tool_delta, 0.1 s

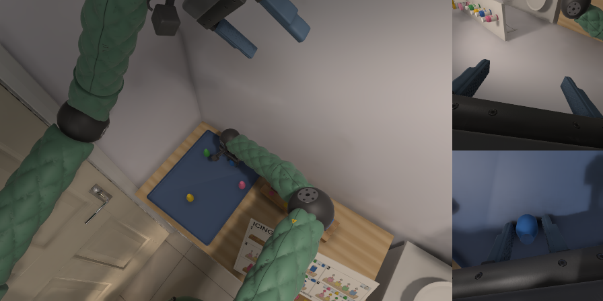R -42 1148 584, 0 100 0, -74 0 68, 43. L 47 258 323, 72 67 -18, -48 68 55, 110. Base. Camera 1169, -5 87 49, 100 6 0

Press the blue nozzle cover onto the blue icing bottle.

R500499500500500500500 L500500500 B500500500
